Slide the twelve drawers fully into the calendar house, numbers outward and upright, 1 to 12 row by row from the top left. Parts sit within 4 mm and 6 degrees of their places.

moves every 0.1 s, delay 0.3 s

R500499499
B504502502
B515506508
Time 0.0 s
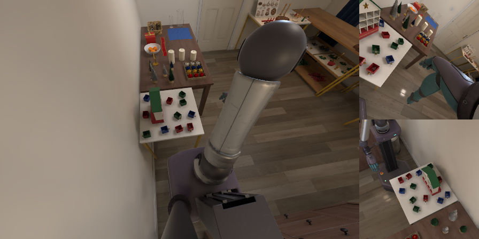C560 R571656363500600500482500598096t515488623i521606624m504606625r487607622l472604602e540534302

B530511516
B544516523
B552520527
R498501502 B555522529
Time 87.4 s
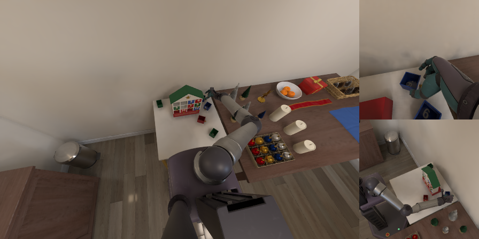C560 R560718437443580519532500595044t515507624i515587625m506544574r490540566l479539559e594643320

R499510499t500504500i500495500
R499516499t500504500i500495500
R499517499t500504500i500495500
R499514499i500495500
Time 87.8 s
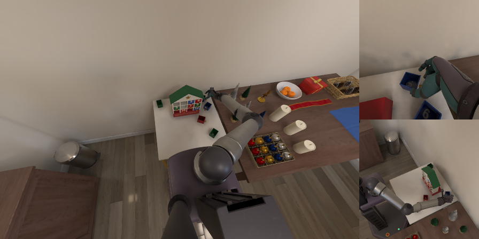C560 R560719437443580519532500595039t515509624i515583625m506544574r490540566l479539559e594639322

R499510499t500504500i500495500
Ri500495500
Ri500497500
Rt500510499i501491499m500500498r500501498l500501498
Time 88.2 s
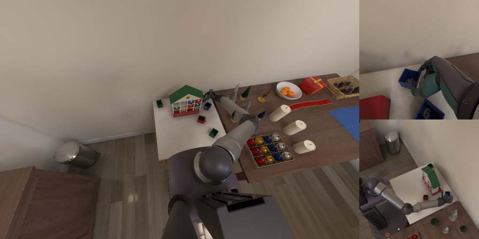C560 R560724437443580519532501595032t515514624i515577625m506544574r490540566l479539559e592643322

Rt500516498i501485497m500500497r500500497l501500497
Rt500517497i501484496m500500497r500500497l501501497
R500498499t501519497i502482496m500500497r500500497l501501498
R500491498m500500497r500500497l500500498
R500481497m500500497r500500497l500500498
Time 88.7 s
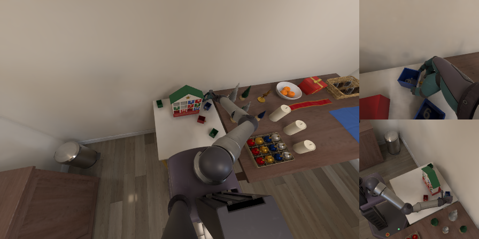C560 R560725437443580519532500595030t516515624i515575625m506544572r490540564l479539558e591645322

R501470489501503500500m500500497r500500497l500500498
R503465477501507500500
R505466460501512501500m500500497r500501497l500501498
R507470446501515501500
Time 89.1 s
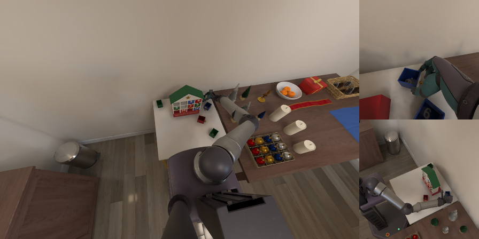C560 R560724437443580519532500595029t516515624i516575625m506544569r490540561l479540555e592643322

R509477435500518502500m500500497l500501498e493400509
R510483429500519502500m500501498r499501499
R508488427500520501500
R503492427500520501500e486453501
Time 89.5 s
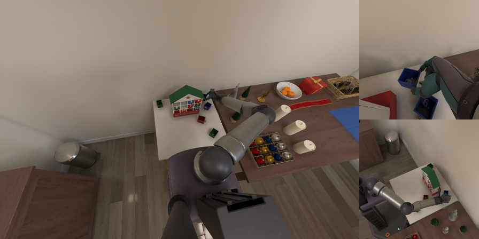C560 R560713428445579526541499591029t516515624i516575625m506544565r491541557l479541552e598618322

R495495433500518501500r500502499e485466504
R488497441500516501500e489481504
R480499448501514501500
R473500452501513501500
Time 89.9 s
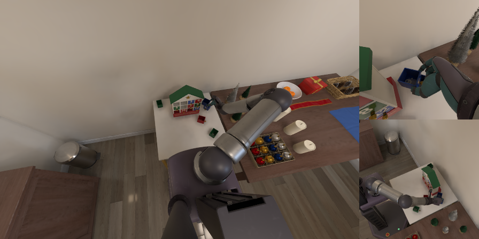C560 R563708409449578536557499582030t516515624i516575625m506545563r490542557l478541551e594593323

R465501454501512501500
R459502456501512501500
R453502460501512502500
R449503464502512502500
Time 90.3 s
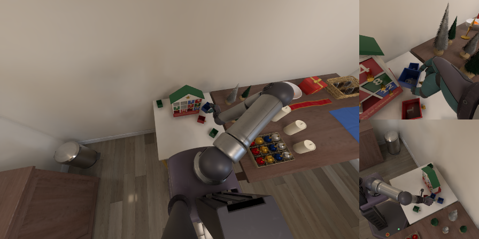C560 R559707388456577547573500568030t516515624i516575625m506545563r490543556l478541551e591589325

R444503469502513502500
R440504472502513502500
R435504476503513502500e466560532
R432505479503513502500
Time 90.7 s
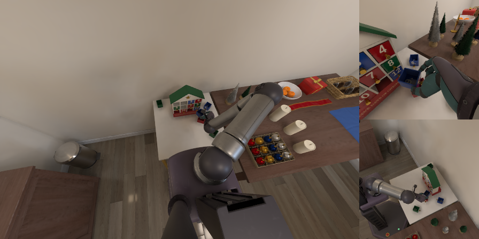C560 R545708376462576553582500558030t516515624i516575625m506545563r490543556l478541551e587595331

R430505483503513502500
R431505488503513501500
R436505495503512501500
R443504501502510501500
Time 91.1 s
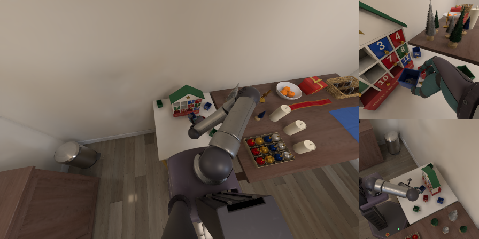C560 R526709368469573560589501545030t516515624i516575625m506545563r490543556l478541551e578613341

R459502511e466525507
R475501518501503501500e481510504
R489500518e494503501
Re499500500
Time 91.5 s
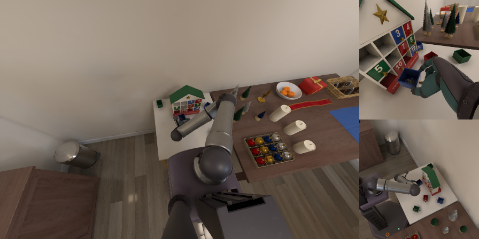C560 R505711366477571566594500533030t516515624i516575625m506545563r490543556l478541551e561630348

hold
hold
hold
R500499503500501501500
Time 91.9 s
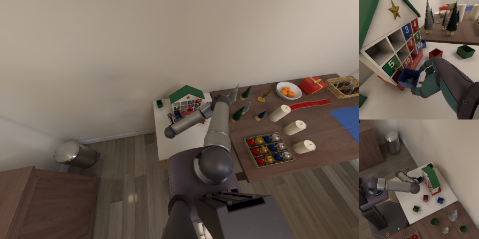C560 R499711372478570567595501530030t516515624i516575625m506545563r490543556l478541551e556633349

R500499506
R501501509
R502502508499501500500
R500500509498503499500
R496497511495505499500
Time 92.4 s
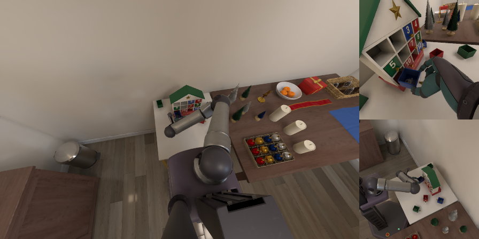C560 R498711373478570568595501530030t516515624i516575625m506545563r490543556l478541551e556633349

R491494516493508498500
R489493522491510497500
R490494524492508497500
R492495524494506498500
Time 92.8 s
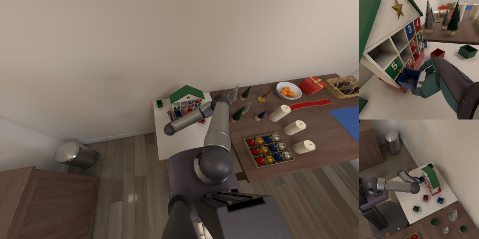C560 R499712375479571567596502528030t515515624i516575625m506545563r490543556l478541551e556633349

R495497517
hold
hold
hold
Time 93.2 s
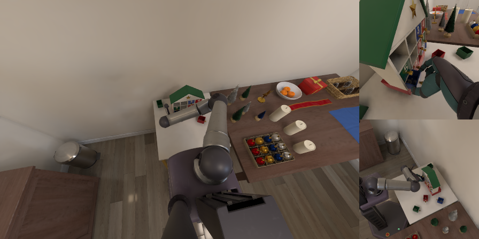C560 R496710383488578561598501518030t515515624i516575625m506545563r490543556l478541551e552632350

hold
R501500499t501510499i500491499
R501501499t501500500i500499500
Rt500498500i500502500
R500500498t500496500i501504500
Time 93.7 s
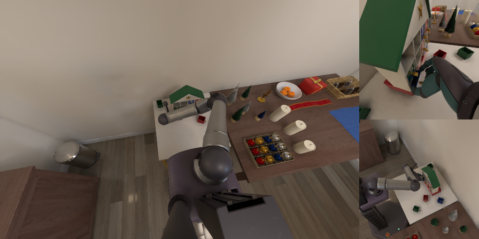C560 R495710385489579561599501517030t515515624i516575625m506545563r490543556l478541551e551631351

R500500492501499500500t499491500i500510500m500499503r500499502l500499502
R498499485502499500500t500492500i500510500m500499506r500496504l501497503
R491500481503499500500t500496500i500506500m500500506r500499505l500498505
R484500482i500502500m500500506r500499503e481505503
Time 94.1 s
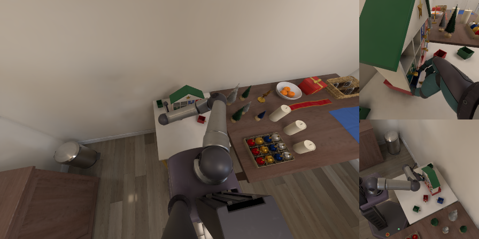C560 R495710385489579561599501517033t515513624i515577625m506545563r490543556l478541551e551632351

R480500488502500500500t500501500m500500505r500500502l500500502e475500505
R482499497r500500502l501500502e476493506
R487499509m500500502r500500502e482493504
R492499518r500500502l501500502
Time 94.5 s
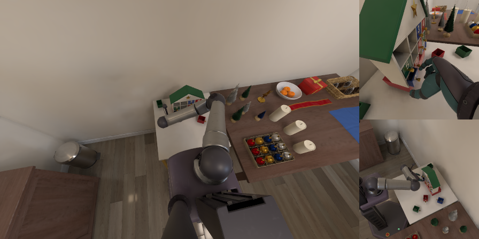C560 R492710381488577562598500518044t515506624i515587625m506544570r490541561l478539556e549633351

R497499517r500500502l500500502
Rr500500502
Rr500500502
hold
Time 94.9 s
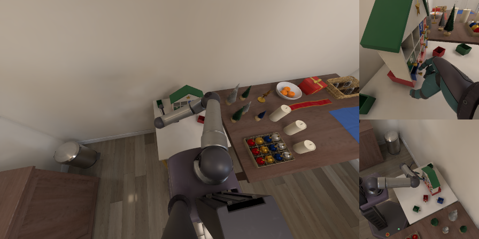C560 R488710382489577563598500518044t515507624i515587625m506544574r490541563l479539558e542631352

hold
R510500493500494500500
R521500487500487500500
R540501483500480500500
R555502483499475500500
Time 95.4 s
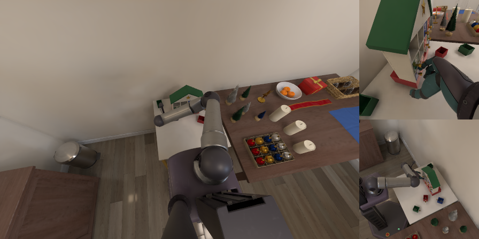C560 R487710385489577563598500518044t515507624i515587625m506544574r490541566l478539559e542631352

R567503487499472499500e571457482
R572504489498470499500
R574505492498470499500
R575505494498470499500
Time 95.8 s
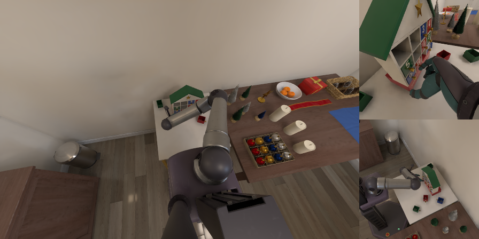C560 R496711381478577560594500535044t515507624i515587625m506544574r490541566l478539559e554624351

R575506496498470499500
R574506497499469499500
R572508498499469498500
R569509499499470498500e553482444
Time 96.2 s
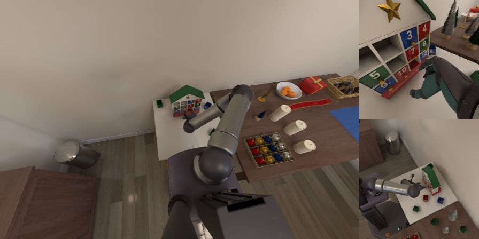C560 R518712378460578549577500564044t515507624i515587625m506544574r490541566l478539559e576608342

R559512499499473498500
R548513499499477498500
R530511498499485498500
hold
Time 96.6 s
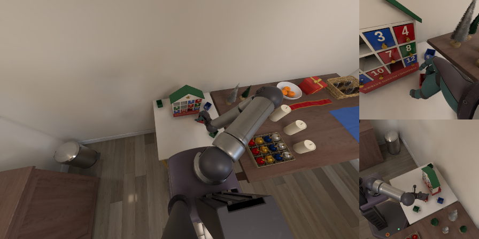C560 R540714378447578532552500586044t515507624i515587625m506544574r490541566l478539559e593597327

R504501499
hold
hold
hold
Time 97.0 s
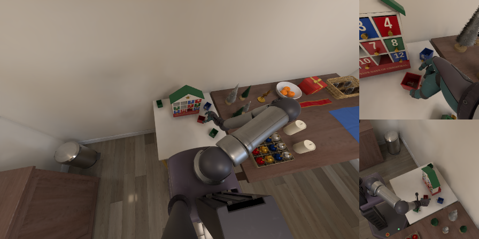C560 R552718377443580520534500594044t515507624i515587625m506544574r490541566l478539559e602599315

hold
hold
R498499499
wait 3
R499506499t500504500i500495500
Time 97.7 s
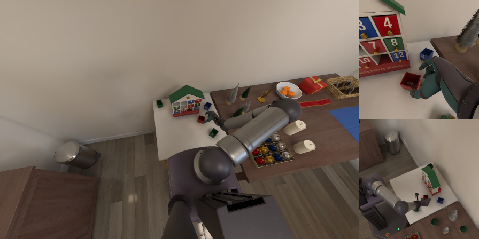C560 R553718377443580520533500594044t515507624i515587625m506544574r490541566l478539559e602599315

R499512499
R499517499t500504500i500495500
R499517499t500504500i500495500
R499514499i500495500
R500509499t500503500i500495500
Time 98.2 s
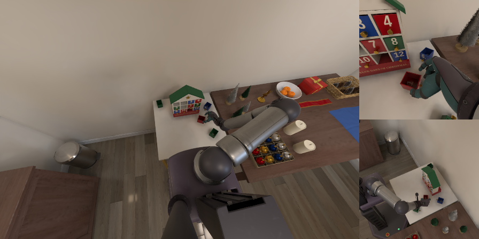C560 R552720377443580520533500594039t515509625i515583625m506544574r490541566l478539559e602601315

R500505499t500503500i500495500
Rt500504500i500495500
Rt500503500i500497500
Rt500509499i500491498m500500498r500500498l501501498
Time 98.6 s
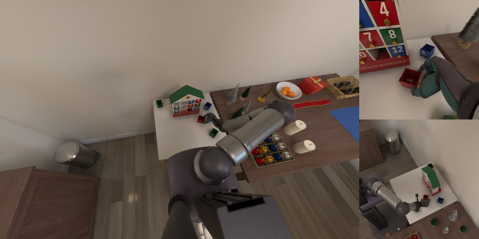C560 R552725377443580520533500594033t515513624i515577626m506544574r490541566l478539559e603606316

Rt501516498i502485497m500500497r500500497
R498498499t501517497i502484496m500500497l501500497
R494489498t501519497i502482497m500500497r500500497l500500498
R486478496500501500500m500500497r500500497l500500498
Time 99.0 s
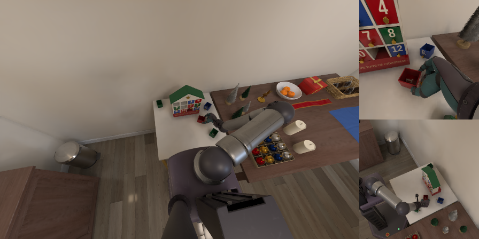C560 R552725377443580520533500594030t515514625i515575625m506544573r490541565l479539558e603606316

R473466493501506501500m500500497r500500497l500500498
R461459490501512502500i502482496m500500497r500500497l501501498
R450456487502520503500
R444456485502526504500m500500497r500501497l500501498
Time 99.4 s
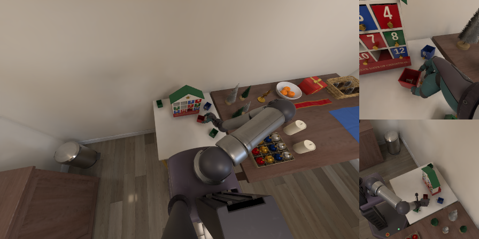C560 R550722376443580520534500594029t515515624i515575626m506544569r490541561l479540555e602604317

R441458484502529504500
R440460484502531504500
R439462485502531504500m500501498r499501499l500501498
R438463486502532503500
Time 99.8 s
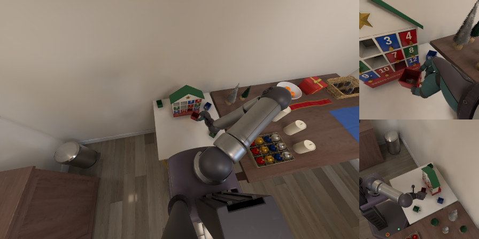C560 R534707374446577534553500585029t515515624i516574626m507544565r490541558l479541553e594594324

R437464489503532503500e446542543
R439466492503531503500e439543540
R447472499504529502500e438534535
R458479505503525502500e441517527
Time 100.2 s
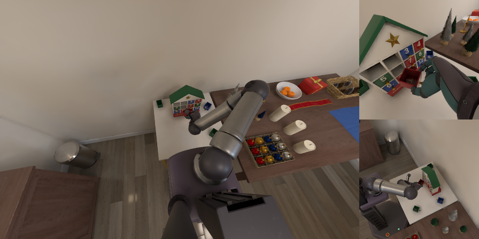C560 R516695371458574553579501562030t515515624i516574626m507545563r490542556l478542551e580597337

R474487506502517501500e457507516
R487493504
R496497501
hold
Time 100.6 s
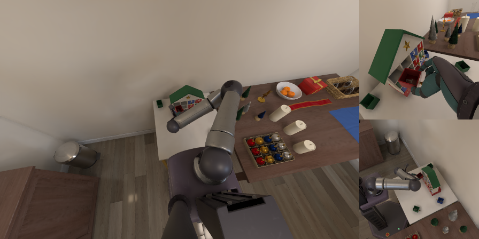C560 R501687371473571565593501538030t515515624i516574626m507545563r490542556l478542551e562608349

hold
hold
hold
R501500499
R502500499
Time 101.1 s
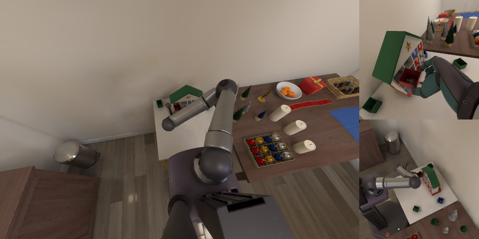C560 R498685372478571567595501530030t515515624i516574626m507545563r490542556l478542551e556608351

hold
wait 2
R501499502e498495500
R501499504e495492500
R500499506e494486501
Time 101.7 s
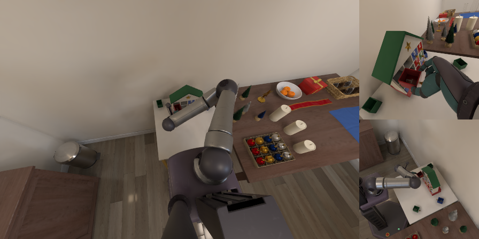C560 R498685372478571567595501530030t515515624i516574626m507545563r490542556l478542551e556608351

R500499506e492488500
R501500506e495490500
R502501506500501500500
R500500508498503499500
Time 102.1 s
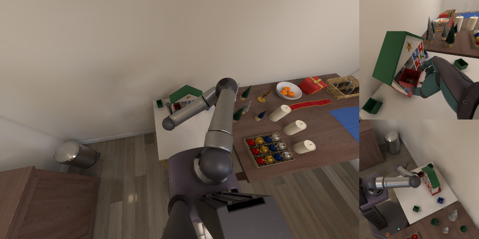C560 R498685373478571567595501530030t515515624i516574626m507545563r490542556l478542551e555607351

R496498511495505498500
R492495516493508498500e486490502
R489493521491510497500e479483502
R490494523492508498500e482484502
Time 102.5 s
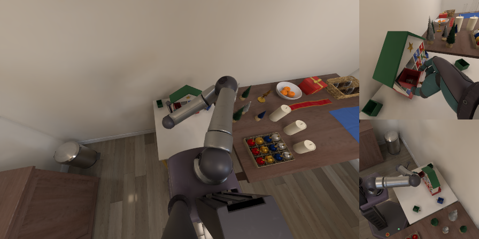C560 R498685376480571567596501529030t515515624i516574626m507545563r490542556l478542551e554604351

R492495523494506498500
R495497516
hold
hold
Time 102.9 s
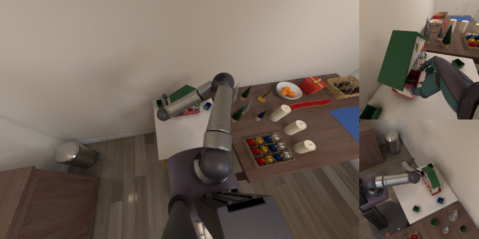C560 R496684382488578562598500520030t515515624i516574626m507545563r490542556l478542551e549600352

hold
hold
Rt501509499i501491499
R501500499t499500500i500499500
Rt500498500i500502500
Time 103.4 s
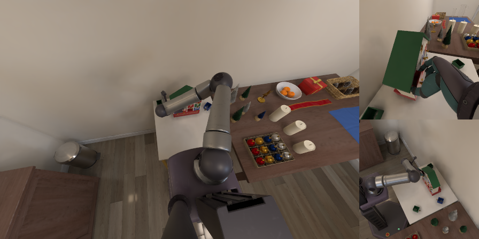C560 R495684385489579561598500518030t515515624i516574626m507545563r490542556l478542551e547600352

R501500498t500496500i500504500
R500500491501500501500t500491500i500512500m500499503r500500502l500499501
R498500484502499501500m500499507r500499504l501497503
R491500480503499501500t501496500i500507500m500498507r500499503l501498505e485498502
